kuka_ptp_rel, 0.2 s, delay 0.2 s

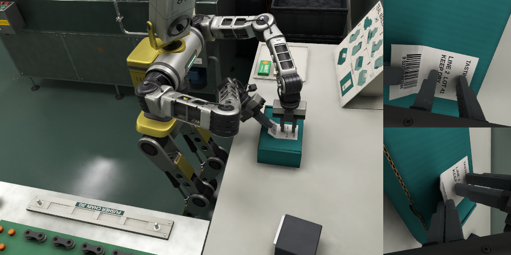R joints 96 18 -111 128 39 -99 23, 422 -57 103, 77 -11 -62, 63 8 77, 0. L joints 102 -2 -109 65 -73 78 -20, 492 -51 96, 3 0 -100, 99 12 3, 28. Torso joints 401. Base. Camera 604 -1016 1072, -33 63 -70, 92 36 -11

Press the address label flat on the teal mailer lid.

R: PTP_REL {A1 0.05, A2 -0.07, A3 -0.12, A4 -0.03, A5 -0.37, A6 -0.13, A7 0.14}
L: PTP_REL {A1 -0.07, A2 -0.02, A3 0.00, A4 -0.23, A5 0.01, A6 0.03, A7 -0.20}
